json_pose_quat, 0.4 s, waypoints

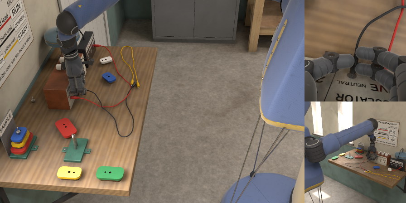R 923 34 42, -7 -2 -100, -28 96 0, 1, tips 0 -13 158, 15 10 160, -15 11 160. Base. Camera 232 1197 1057, 23 -73 -64, -96 -27 -4
{"arm": {"position": [0.923, 0.034, 0.042], "rotation": [0.034, 0.139, -0.990, 0.005], "gripper": 0.001, "thumb": [0.000, -0.013, 0.158], "index": [0.015, 0.010, 0.160], "middle": [-0.015, 0.011, 0.160]}, "base": [0.000, 0.000, 0.000]}

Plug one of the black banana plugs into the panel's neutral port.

{"arm": {"position": [0.933, 0.037, 0.044], "rotation": [0.056, 0.139, -0.989, 0.005], "gripper": 0.000, "thumb": [0.000, 0.003, 0.148], "index": [0.015, -0.004, 0.152], "middle": [-0.015, -0.004, 0.152]}}
